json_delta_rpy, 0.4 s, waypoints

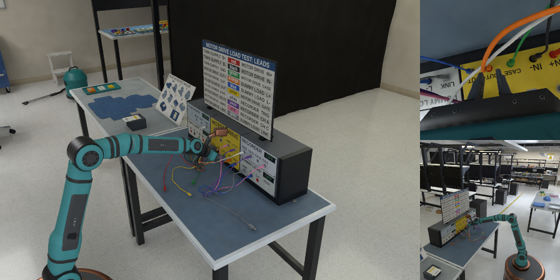R 982 -38 99, 82 -11 -57, 14 99 0, 26. Camera -125 -1305 1070, 56 69 -46, 77 -64 -2

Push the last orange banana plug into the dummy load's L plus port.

{"arm": {"position": {"x": -103.5, "y": 98.3, "z": 108.0}, "rotation": {"roll": 0.0, "pitch": 1.1, "yaw": 4.7}}}
